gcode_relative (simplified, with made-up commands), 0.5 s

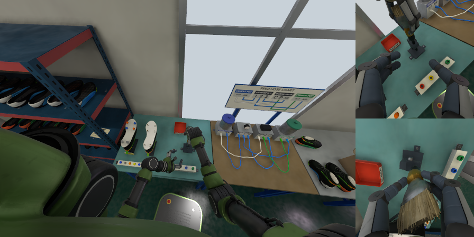R 548 53 177, 0 0 -100, -91 -40 0, 25, tips 0 -22 145, 12 21 147, -12 20 146. L 390 102 211, 77 -28 -57, -52 -79 -32, 59, tips 0 39 146, 12 -37 146, -12 -37 146. Base. Camera 105 21 1023, 59 17 -79, 27 -96 0

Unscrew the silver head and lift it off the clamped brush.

T1 G91 G1 X-0.1 Y0.3 Z-0.3 A-0.2 B0.3 C-4.0 S28.7
T1 M100 (thumb) 0.0 -18.9 6.0
T1 M100 (index) 0.0 14.3 4.2
T1 M100 (middle) 0.0 10.5 2.8
T2 G91 G1 X0.0 Y0.0 Z0.0 A0.0 B0.0 C0.0 S60.0
